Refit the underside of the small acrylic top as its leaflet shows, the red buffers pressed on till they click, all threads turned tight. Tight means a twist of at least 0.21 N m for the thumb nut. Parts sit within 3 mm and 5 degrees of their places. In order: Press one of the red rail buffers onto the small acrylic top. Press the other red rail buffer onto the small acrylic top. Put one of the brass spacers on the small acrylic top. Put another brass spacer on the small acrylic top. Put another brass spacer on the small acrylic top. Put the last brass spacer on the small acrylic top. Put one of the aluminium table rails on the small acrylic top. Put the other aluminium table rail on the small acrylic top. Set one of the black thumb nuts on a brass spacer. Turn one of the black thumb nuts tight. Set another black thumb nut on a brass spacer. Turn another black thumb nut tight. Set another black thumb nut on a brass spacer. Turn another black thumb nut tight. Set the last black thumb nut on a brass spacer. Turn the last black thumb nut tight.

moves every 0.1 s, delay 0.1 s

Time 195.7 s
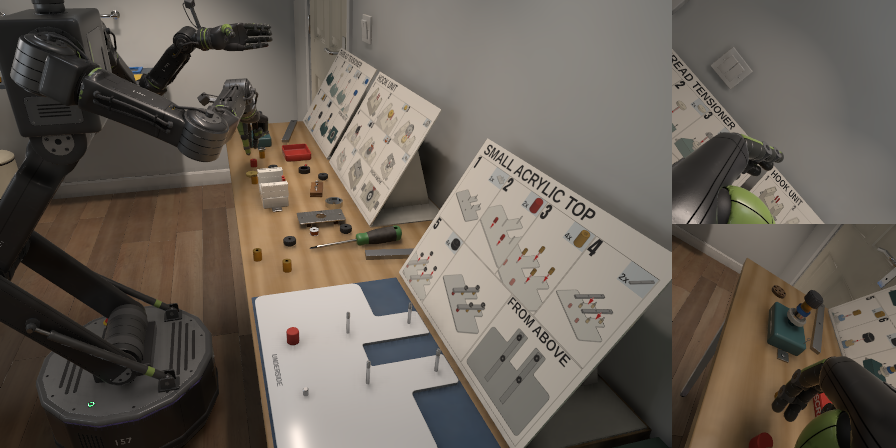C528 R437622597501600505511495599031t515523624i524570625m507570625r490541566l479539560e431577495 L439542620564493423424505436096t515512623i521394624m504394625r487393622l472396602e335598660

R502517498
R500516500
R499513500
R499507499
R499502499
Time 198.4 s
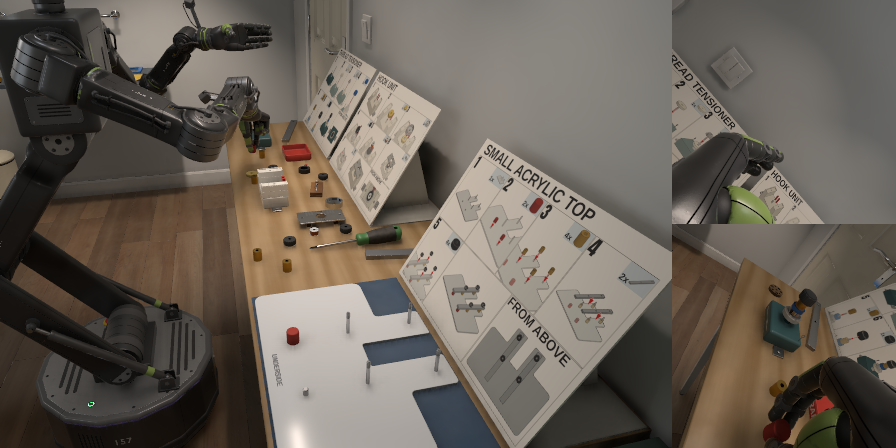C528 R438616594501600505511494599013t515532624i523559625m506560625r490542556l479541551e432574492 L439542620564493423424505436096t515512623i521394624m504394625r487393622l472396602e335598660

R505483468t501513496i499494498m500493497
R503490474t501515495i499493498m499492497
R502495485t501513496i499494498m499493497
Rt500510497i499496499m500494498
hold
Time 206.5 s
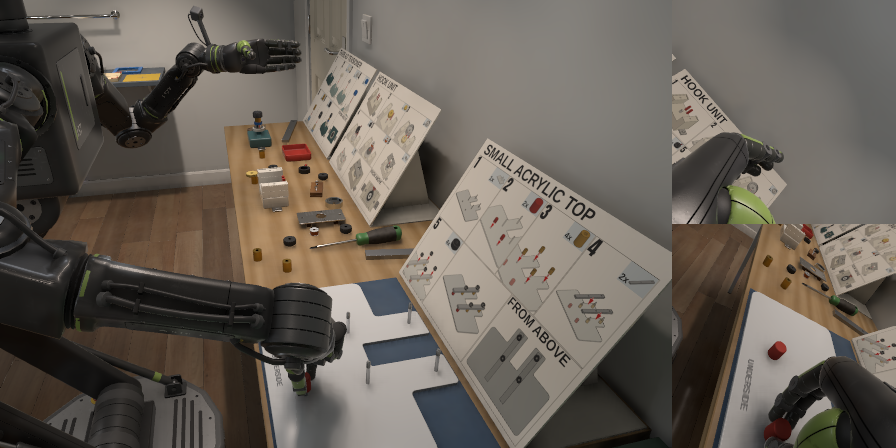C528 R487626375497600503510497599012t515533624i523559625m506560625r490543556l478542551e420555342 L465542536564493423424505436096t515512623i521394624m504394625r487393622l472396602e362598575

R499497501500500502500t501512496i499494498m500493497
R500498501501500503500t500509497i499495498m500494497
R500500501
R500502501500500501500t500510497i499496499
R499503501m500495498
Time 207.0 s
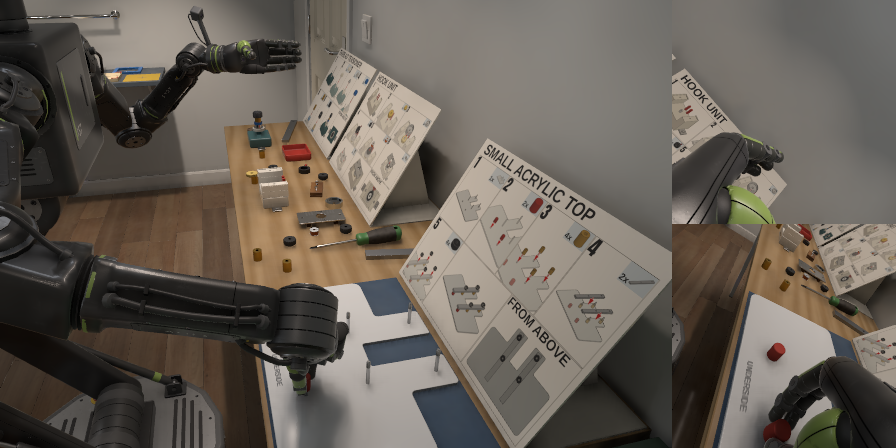C528 R487625375494600504510497599012t515532624i523559625m506560625r490543556l478542551e421556342 L466542536564493423424505436096t515512623i521394624m504394625r487393622l472396602e362598575

R499503501t501512497
Rt501514496i499495498m500494498
Rt501515495i499494498m500493497
Rt500516495i499493498m500492497
hold
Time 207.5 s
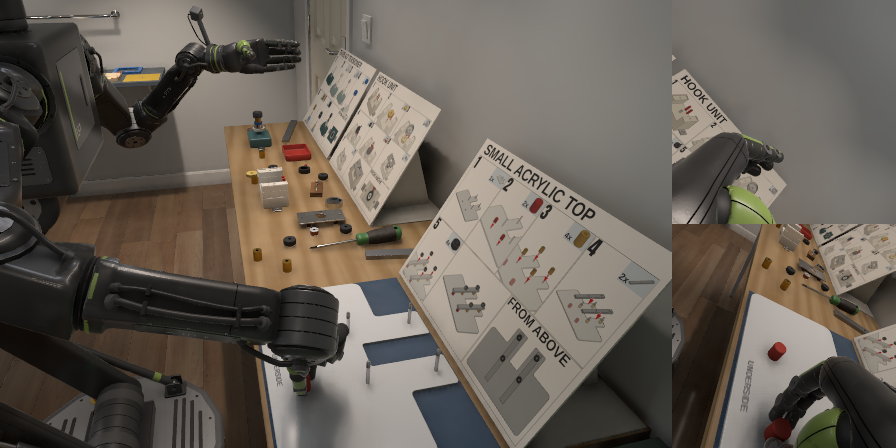C528 R487626375494600504511497599012t515532624i523559625m506560625r490543556l478542551e422556343 L465542536564493423424505436096t515512623i521394624m504394625r487393622l472396602e362598575

R499502500t500515495
R500502499502500502500
R502501498503500504500
R501501499502500503500
hold
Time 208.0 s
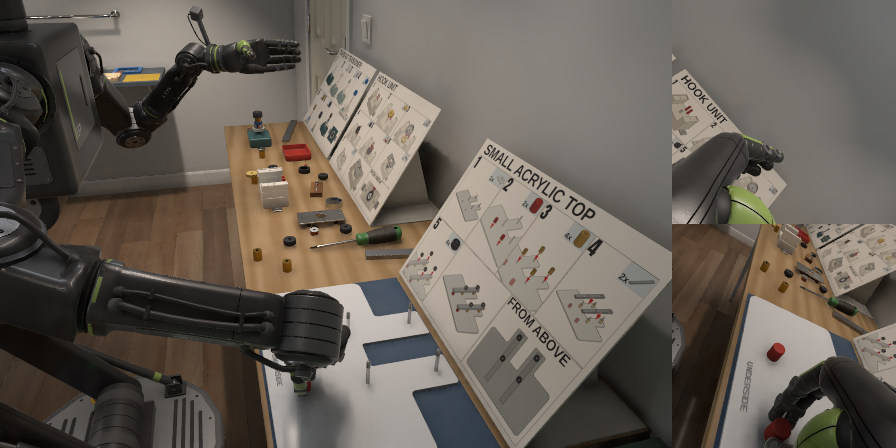C528 R488626375491599506511495599012t515533624i524559625m506560625r490543556l478542551e423557344 L465542536564493423424505436096t515512623i521394624m504394625r487393622l472396602e361598575

R498502500
hold
R498502500
R497501499
hold
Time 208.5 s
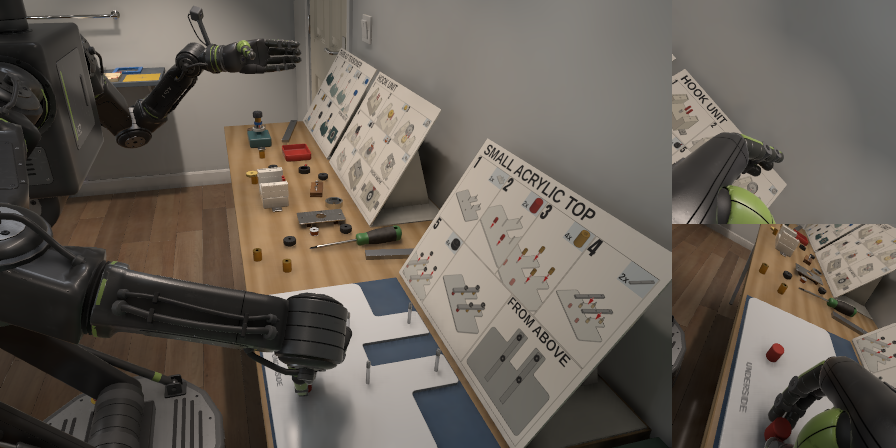C528 R488626375490599507511494599012t515533623i524559625m506560625r490543556l478542551e423558344 L465542536564493423424505436096t515512623i521394624m504394625r487393622l472396602e362598575

R498502499
R499502498
hold
hold
R500502498
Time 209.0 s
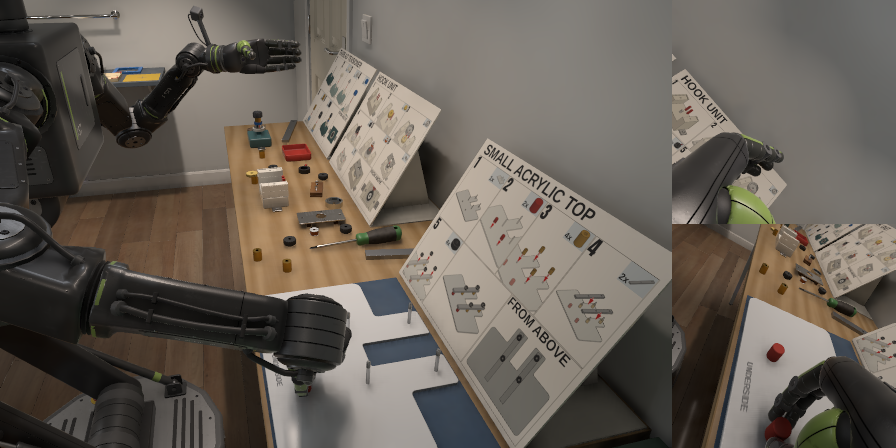C528 R487626375490599507511494599012t514533623i524559625m506560625r490543556l478542551e423558344 L465542536564493423424505436096t515512623i521394624m504394625r487393622l472396602e362598575

R500502499
R500501500
hold
R499499501
R498500501
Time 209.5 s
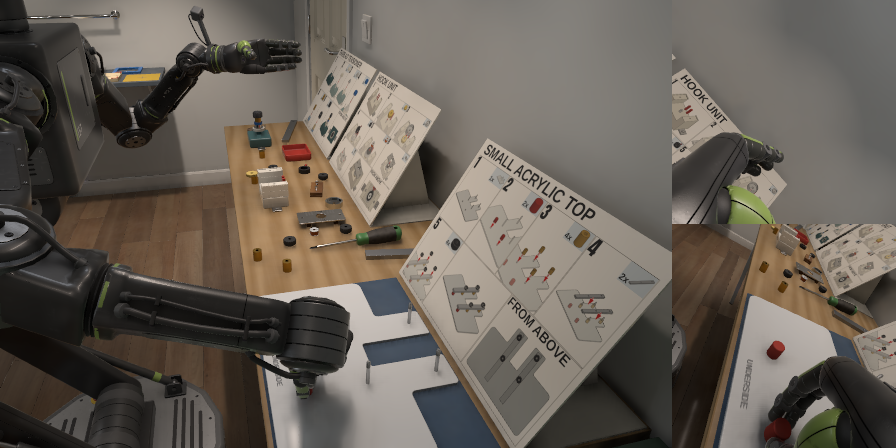C528 R488627374490599507511494599012t514533623i524559625m506560625r490543556l478542551e424558344 L466542536564493423424505436096t515512623i521394624m504394625r487393622l472396602e362598575

R498501501
R498500500
Rt503514496i499492497
hold
R498499501
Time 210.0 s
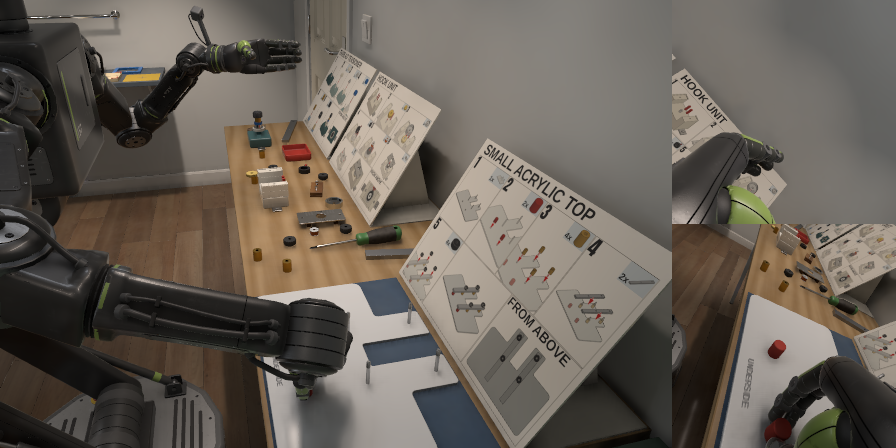C528 R488627375490599507511494599012t514533623i524559625m506560625r490543556l478542551e424558344 L466542536564493423424505436096t515512623i521394624m504394625r487393622l472396602e362598575

Rt503518494i498491497m500490496
R498502500t505529488i497487495m499485493r500500501
R498505500t505530487i497486494m499484492
R498507501t505531487i497485494m499483492r500501500
R498509501
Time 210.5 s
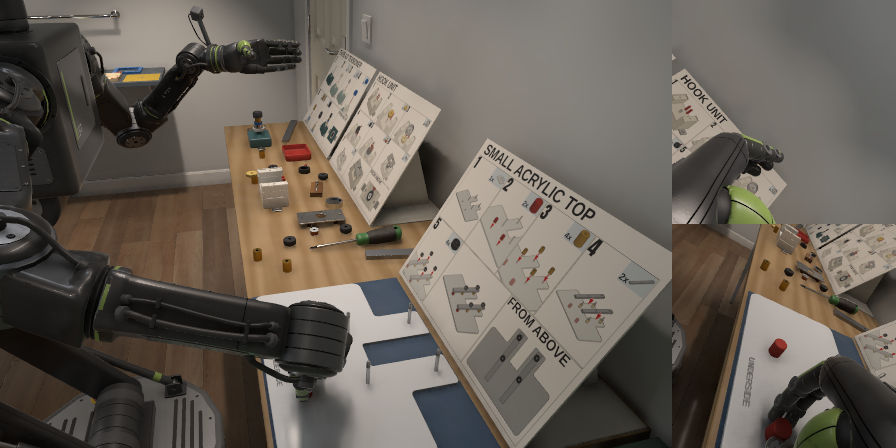C528 R488628374490599507511494599010t514534623i524558625m506560625r490542556l478542551e424558344 L465542536564493423424505436096t515512623i521394624m504394625r487393622l472396602e361598575

R498511501
R498513501
R498513500
hold
hold
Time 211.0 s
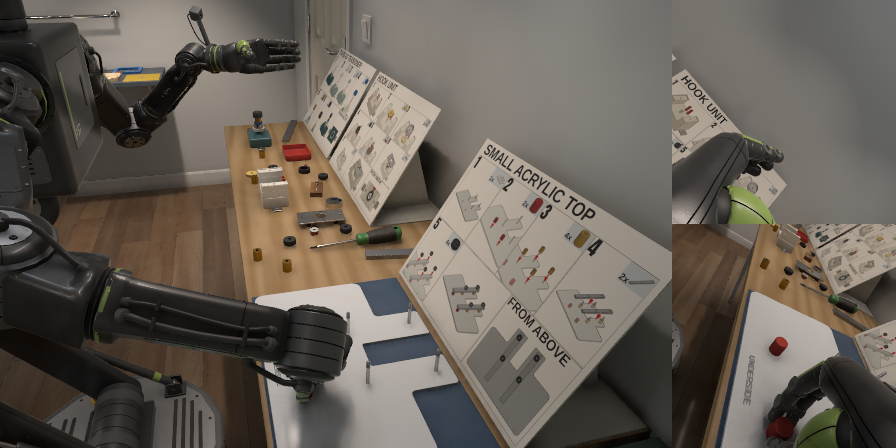C528 R488629375491599507511494599009t514534624i524557625m506559624r490543556l478542551e424559345 L465542536564493423424505436096t515512623i521394624m504394625r487393622l472396602e362598575

hold
R498507500
R497503500
R498498500
R498495501
R498495501
